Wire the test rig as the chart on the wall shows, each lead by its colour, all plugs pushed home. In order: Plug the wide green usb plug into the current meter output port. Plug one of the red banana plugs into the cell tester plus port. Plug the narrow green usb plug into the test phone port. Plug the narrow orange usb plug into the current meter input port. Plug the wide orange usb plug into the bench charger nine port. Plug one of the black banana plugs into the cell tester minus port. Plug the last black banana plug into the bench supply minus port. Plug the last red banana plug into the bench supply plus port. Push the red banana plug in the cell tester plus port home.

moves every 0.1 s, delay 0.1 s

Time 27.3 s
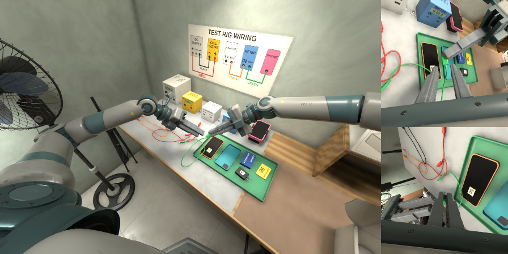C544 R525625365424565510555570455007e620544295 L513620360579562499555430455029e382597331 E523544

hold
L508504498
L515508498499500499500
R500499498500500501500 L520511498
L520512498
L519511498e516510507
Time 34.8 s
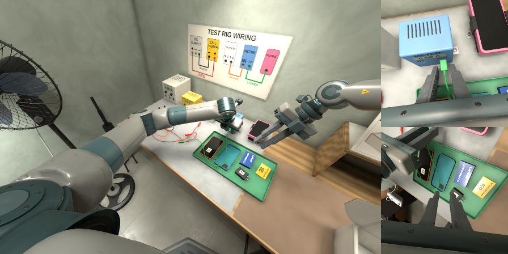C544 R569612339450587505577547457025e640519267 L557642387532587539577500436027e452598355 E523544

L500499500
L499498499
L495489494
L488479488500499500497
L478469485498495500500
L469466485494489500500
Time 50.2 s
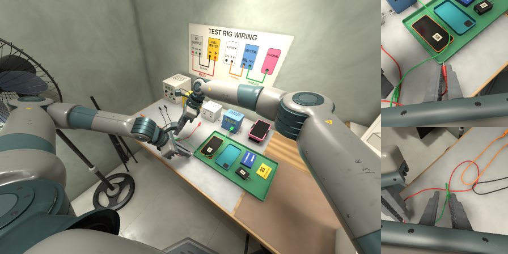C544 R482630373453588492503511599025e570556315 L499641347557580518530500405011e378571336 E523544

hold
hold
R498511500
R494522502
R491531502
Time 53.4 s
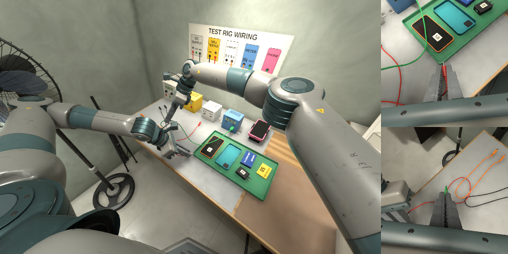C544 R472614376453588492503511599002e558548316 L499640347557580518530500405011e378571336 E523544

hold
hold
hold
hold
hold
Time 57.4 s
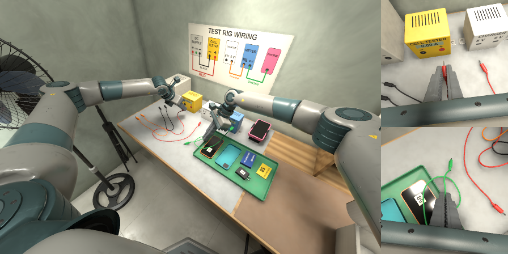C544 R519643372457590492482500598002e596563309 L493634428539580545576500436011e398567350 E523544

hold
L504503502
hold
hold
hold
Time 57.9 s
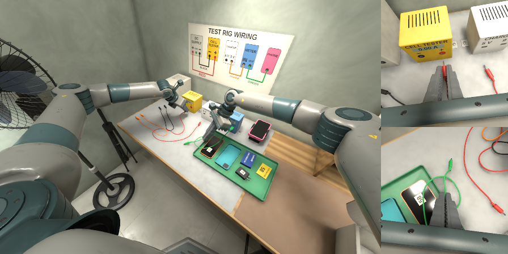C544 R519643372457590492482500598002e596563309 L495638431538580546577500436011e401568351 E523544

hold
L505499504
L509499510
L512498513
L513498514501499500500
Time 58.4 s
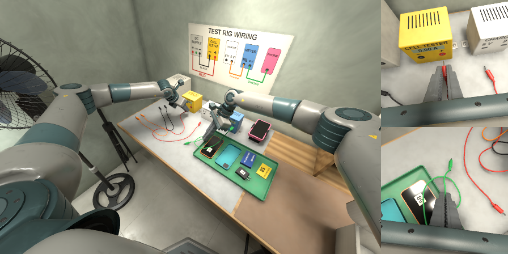C544 R520643372457590492482500598002e596563309 L497638433539580545577500436011e404569353 E523544

L511498513
L511498511
L510498510
L510498511501500500500
L509498509
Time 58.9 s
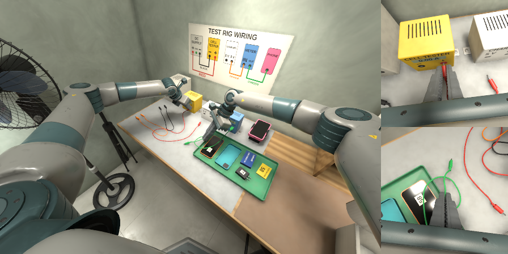C544 R520643372457590492482500598002e596563309 L500639437538581545577500436011e409569355 E523544

hold
hold
L506498506
L505498504
L503498502e501499501
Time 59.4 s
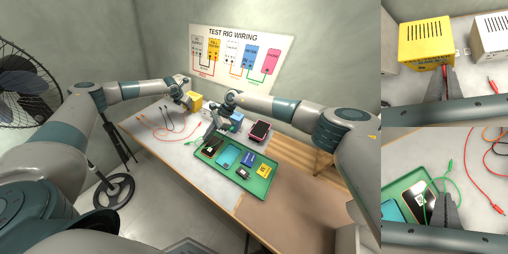C544 R520643373457590492482500598002e596564310 L501639439537582545577500436011e411569356 E523544

L502498501
L502498500
L502498500
hold
hold
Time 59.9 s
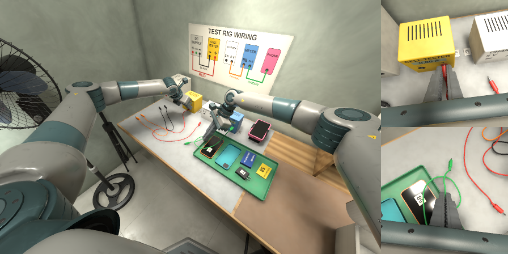C544 R520643373457590492482500598002e596564309 L500639438537581546577501436011e409568355 E523544

hold
L505498503504500501500
L507498505507500503500
L507498506507500503500
L507498506
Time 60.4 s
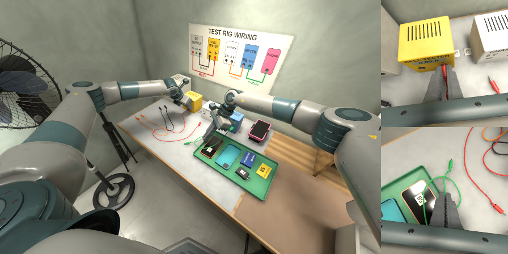C544 R520643373457590492482500598002e596563309 L501639438535580549577505437011e410568356 E523544

L506499506500501494500
L506499506496501487500
L506498506496500486500
L505499506500499489500
L505499505506499495500
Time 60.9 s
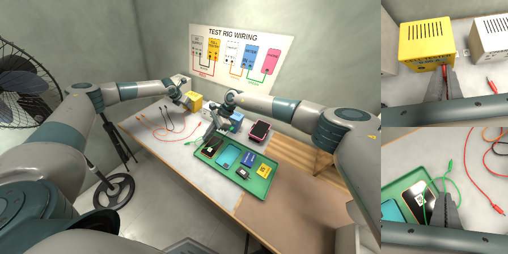C544 R520643373457590492482500598002e596564310 L501639438542579544576495436011e409569355 E523544

L506499505511499498500
L506499505511500500500
L506499505507500500500
L506499506498500504500
L506498506492500508500
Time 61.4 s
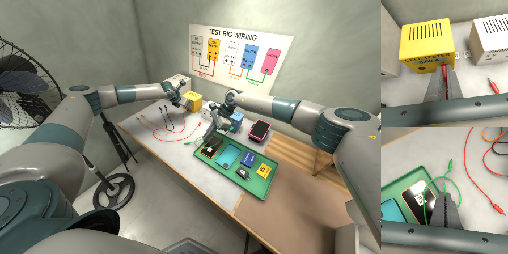C544 R520643373457590492482500598002e596564310 L501639439542575551577500436011e406571354 E523544

L506498505
hold
L505499503501500500500
L505499503503500498500
L504499502
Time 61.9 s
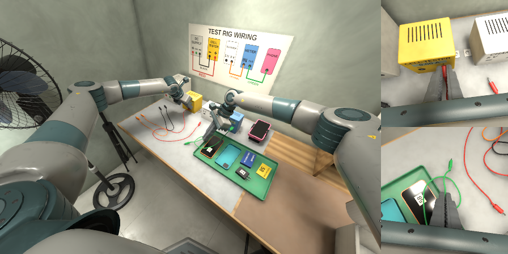C544 R520643373457590492482500598002e596564309 L501638439537581545577500436011e411568356 E523544

L502499500
L501499499
L500499497
hold
hold
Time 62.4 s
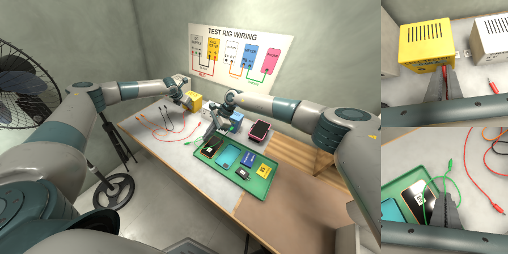C544 R520643372457590492482500598002e596563309 L501638438538580546577500437011e409569355 E523544

hold
hold
L501498498
R501499498500500500516 L501498499500501500512
hold
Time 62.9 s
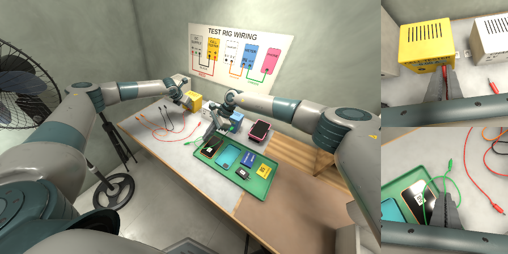C544 R519643372457590492482500598002e596563308 L501638438538580547577500437011e408569355 E523544

L501498499
hold
R501497499 L500497498
R504487498 L495489492
R505476498500499500507e502485500 L487478485500500500509e483487494
R497465499500493500500 L475464481499499501500
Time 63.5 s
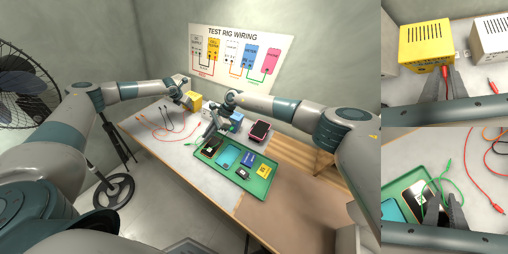C544 R520643372457590492482500598018e596563308 L501638438538580546577500436023e408568355 E523544

R484461500500485500500 L463455482498498501500
R466475502500476501500 L452450491496495502500
R454493504499469502500 L444451502495493503500
R452509504499469502500 L441452510494491504500
R458515503499472503500 L443455513493491505500
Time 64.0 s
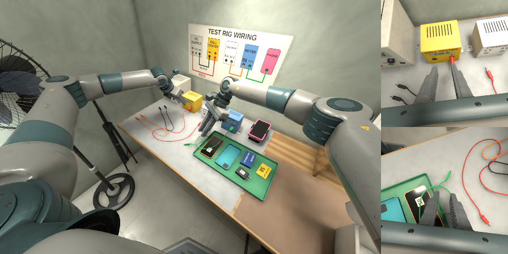C544 R511633374459589481459500591025e578561314 L485621434534582546580500440032e395559349 E523544

R473512500499481502500 L451460512494492504500
R486506498 L461467509495493504500
L475478505
L487487502
hold
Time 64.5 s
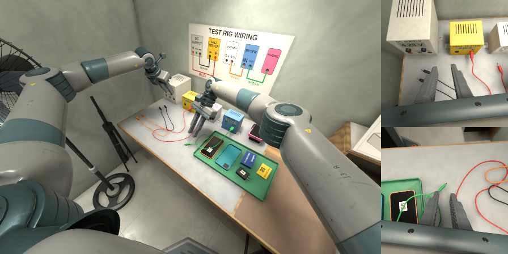C544 R503637374462588471441501581025e562565315 L469609438527586543585500447032e392554347 E523544

hold
hold
R500499497
hold
hold
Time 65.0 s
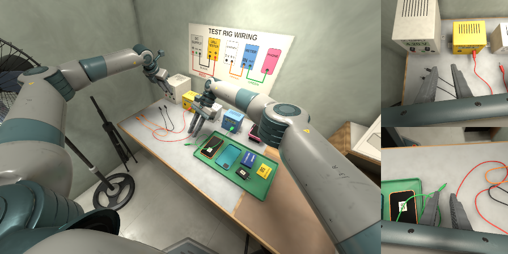C544 R502637374462588471440501580025e562565315 L468608439526587543585500448032e392553347 E523544

R504495496500506498500 L503503489499504502492e501498500
R507491494500513495500 L506508478499508504500
R512486492499524491500 L510514462498514507500
R516481489499533488500 L514519449497519509500
R519476487499542486500 L517523439495523510500
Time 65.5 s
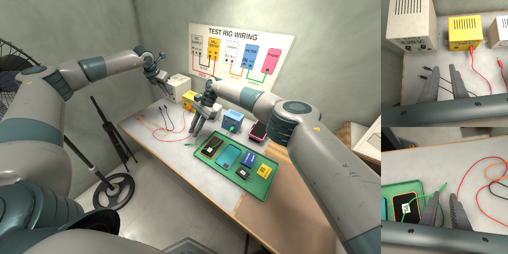C544 R504635373464590477453504588025e573560315 L469611432526588539581503441024e390553346 E523544

R522472486499548486500e548447489 L518527432494526511500
R524470485499553487500e543441486 L519528429494528510500
R525469484500555489500 L519529427494529510500
R525469484501556492500 L519529427494529509500
R525468484502557494500 L520529426493530508500e502506502
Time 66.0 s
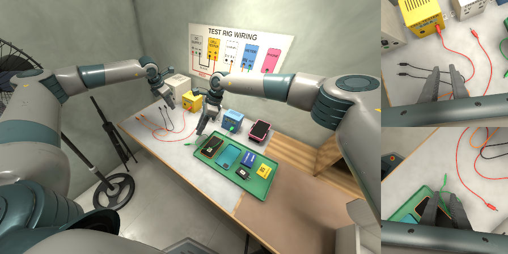C544 R511626370471596495509508599025e587542311 L475620410524593527559508419024e388554345 E523544

R525468485503557496500 L520529426493530507500e505505503
R525468485504557498500 L520529427493530506500
R525468485506557501500 L518527431494528505500
R525468484507557503500e493429469 L516524436494526504500
R525468484508556505500e486429467 L513520447495522503500
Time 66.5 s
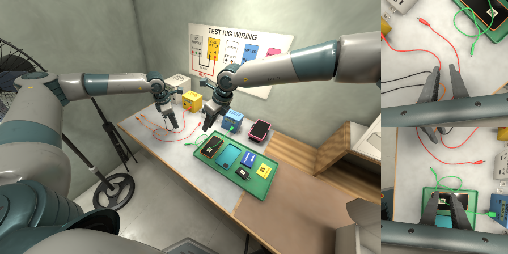C544 R521613364483596520579501562025e593510299 L483632381522597509520505402024e389557346 E523544

R525468485509554507500e479431466 L511515458496517502500
R525468485510553510500e474436464 L507509472497511502500
R524469486511551511500 L504505484498506501500
R524469485512549513500
R523470486512547514500e486463470
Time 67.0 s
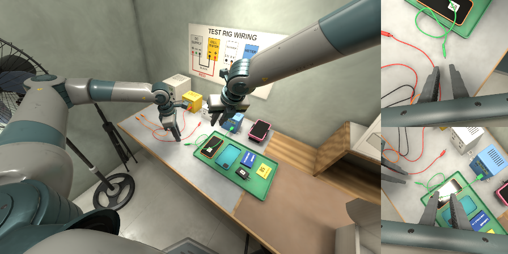C544 R530602360493592539600506504025e586489288 L486637369520598501501501400024e391559347 E523544

R522471485513546515500e513484480
R523470486515546518500e538503489
R524469487517546519500e541508492
R523470488517542520500e542514495
R519472489516537518500e536516498
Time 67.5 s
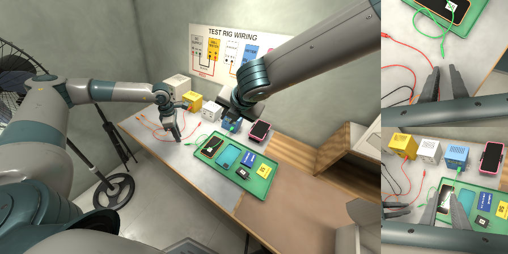C544 R538591355504583555581529450025e590481279 L486638368520598500501500400024e391559347 E523544

R514477490513529515500e533520502
R510484493510521511500e526520505
R507490496506512507500
hold
R502498498
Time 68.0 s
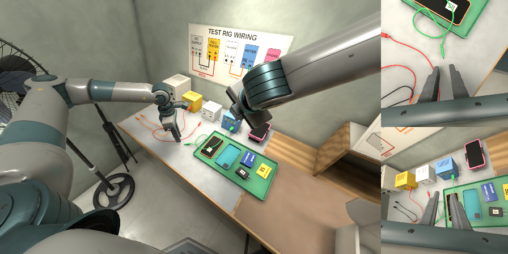C544 R543583352512575565550552431025e602488279 L486638368521598500501500400024e391559347 E523544

hold
hold
hold
hold
L507506499
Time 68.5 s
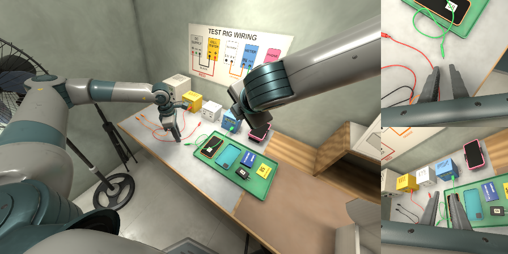C544 R544583352512574566549553431025e602488279 L486638368521598500501500400024e391559347 E523544

L513513499
L517519499
L518520500
L515519499
L512518499
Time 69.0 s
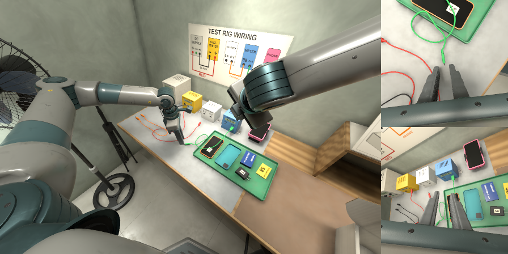C544 R544583352512575566549553431025e602488279 L491644369520598500501500400024e396562350 E523544

L509516498
L506515498
L504510499
hold
hold
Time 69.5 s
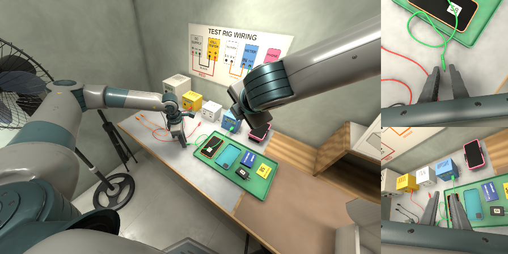C544 R544583352512575566549553431025e602488279 L493649369520598500501500400024e398565351 E523544

L501500498500500500476
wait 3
L500499499
hold
hold
L501485499
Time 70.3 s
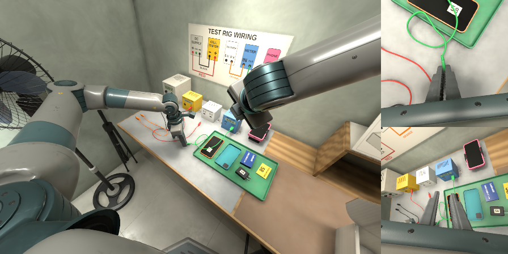C544 R544583352512575566549553431025e602488279 L493650368521598500501500400006e398565351 E523544

L502472499500498500500
L507459500497492499500e503480503
L511455501493483498500
L514461500486470498500
L515469500480458497500
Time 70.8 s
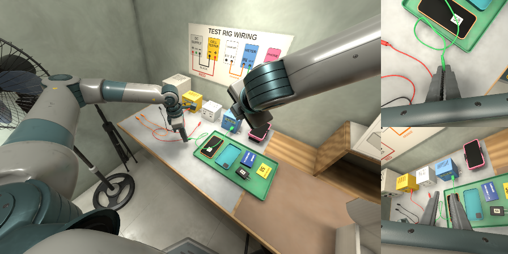C544 R544583352512575566549553431025e602488279 L496637369522597498515494401006e399559352 E523544

L515477499475450498500
L515481499473445499500
L515483499472444501500
L516483499471445503500e508497504
L517484499470446505500
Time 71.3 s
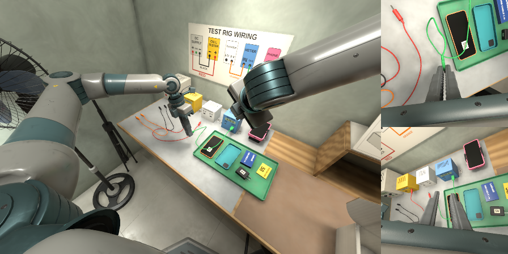C544 R544583352512575566549553431025e602488279 L501630369529594484567468434006e401558353 E523544

L518485499468446506500
L518486500467447508500
L518487500466448510500
L519488500465449512500
L520489500465450514500
